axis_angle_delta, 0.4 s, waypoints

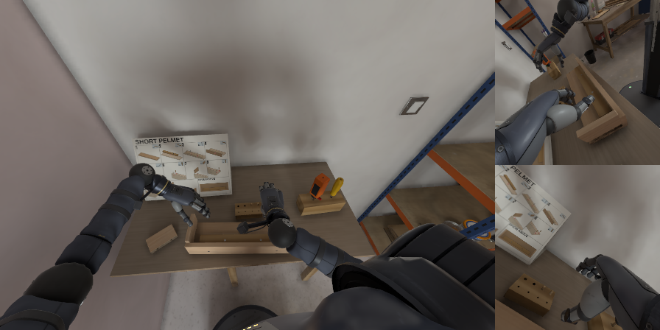R 437 -241 1012, 40 -15 -90, 85 -31 43, 81, tips 15 -2 124, 21 94 126, 4 95 125, -12 95 122, -27 92 108. L 515 31 986, -15 0 -99, 41 91 -6, 34, tips 64 -69 105, 25 -119 117, 3 -116 127, -16 -98 125, -34 -79 110. Base. Camera 124 -33 1603, 63 -28 -72, -41 -91 0

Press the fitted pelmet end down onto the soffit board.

right gripper: 8.2; thumb: 0.0 -0.1 0.0; index: 0.0 0.0 0.0; middle: 0.0 -0.1 0.0; ring: 0.0 0.1 0.0; little: -0.1 0.3 -0.1
left gripper: 2.8; thumb: -0.2 -2.9 -2.5; index: -0.2 -1.4 -1.0; middle: 0.1 -2.7 -1.6; ring: -0.1 -4.1 -2.1; little: -0.8 -4.0 -2.0
base: 0.0 0.0 0.0
